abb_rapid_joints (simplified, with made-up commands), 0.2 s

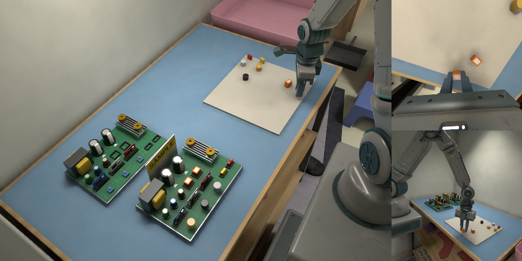R joints 52 31 4 121 -4 27 -68, 341 -319 37, 1 -1 -100, 40 -92 1, 19. Torso joints 458. Base. Camera 164 503 774, 39 -52 -76, -84 -54 -6
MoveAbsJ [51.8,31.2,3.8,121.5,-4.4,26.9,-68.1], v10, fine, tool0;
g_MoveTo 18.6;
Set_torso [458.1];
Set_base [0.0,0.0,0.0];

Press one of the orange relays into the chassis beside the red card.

MoveAbsJ [49.1,28.4,3.8,121.5,-3.9,30.1,-65.1], v150, fine, tool0;
g_MoveTo 0.1;
Set_base [0.2,0.0,0.0];
